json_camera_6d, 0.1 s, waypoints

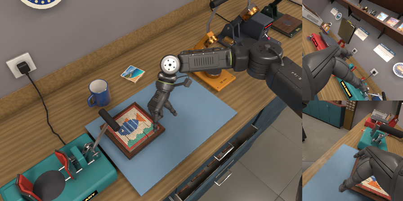R 48 75 852, 29 79 54, -75 53 -39, 60, tips 13 -11 103, 13 87 104, 6 36 61, -8 34 52, -18 32 50. L -86 336 422, -25 -74 62, 97 -15 21, 81, tips 13 10 103, 18 -89 104, 3 -89 105, -11 -90 102, -24 -88 86. Base. Camera 1700, -1 -62 -79
{"right": {"position": [0.048, 0.075, 0.852], "rotation": [0.595, 0.295, -0.748, -0.751, 0.534, -0.387], "gripper": 0.060, "thumb": [0.013, -0.011, 0.103], "index": [0.013, 0.087, 0.104], "middle": [0.006, 0.036, 0.061], "ring": [-0.008, 0.034, 0.052], "little": [-0.018, 0.032, 0.050]}, "left": {"position": [-0.086, 0.336, 0.422], "rotation": [0.060, -0.653, -0.755, 0.965, -0.154, 0.211], "gripper": 0.081, "thumb": [0.013, 0.010, 0.103], "index": [0.018, -0.089, 0.104], "middle": [0.003, -0.089, 0.105], "ring": [-0.011, -0.090, 0.102], "little": [-0.024, -0.088, 0.086]}, "base": [0.000, 0.000, 0.000]}

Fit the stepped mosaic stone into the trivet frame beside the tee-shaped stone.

{"right": {"position": [0.109, 0.077, 0.805], "rotation": [0.594, 0.286, -0.752, -0.750, 0.534, -0.390], "gripper": 0.060, "thumb": [0.013, -0.011, 0.103], "index": [0.013, 0.089, 0.104], "middle": [0.006, 0.036, 0.062], "ring": [-0.008, 0.034, 0.055], "little": [-0.017, 0.032, 0.050]}, "left": {"position": [-0.087, 0.336, 0.422], "rotation": [0.061, -0.653, -0.755, 0.965, -0.155, 0.211], "gripper": 0.081, "thumb": [0.013, 0.010, 0.103], "index": [0.018, -0.089, 0.104], "middle": [0.003, -0.089, 0.105], "ring": [-0.011, -0.090, 0.102], "little": [-0.024, -0.088, 0.086]}, "base": [0.000, 0.000, 0.000]}
